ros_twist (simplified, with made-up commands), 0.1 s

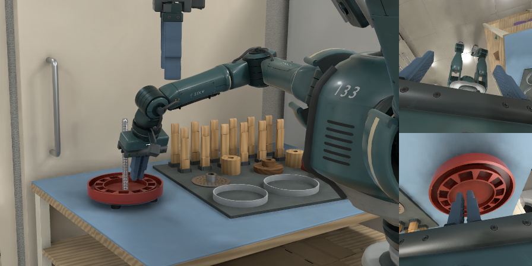R 446 -488 76, 17 -34 -93, 89 45 0, 7. L 397 126 415, 0 0 -100, 0 -100 0, 110. Base. Camera 439 962 508, -10 -97 -22, -100 10 2

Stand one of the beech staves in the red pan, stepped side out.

right_twist: {linear: {x: -0.130, y: -0.080, z: 0.058}, angular: {x: 0.34, y: 0.07, z: -1.42}}
right_gripper: {position: 0.029}
left_twist: {linear: {x: 0.000, y: 0.000, z: 0.000}, angular: {x: 0.00, y: 0.00, z: 0.00}}
left_gripper: {position: 0.110}
cmd_vel: {linear: {x: 0.000, y: 0.000}, angular: {z: 0.00}}
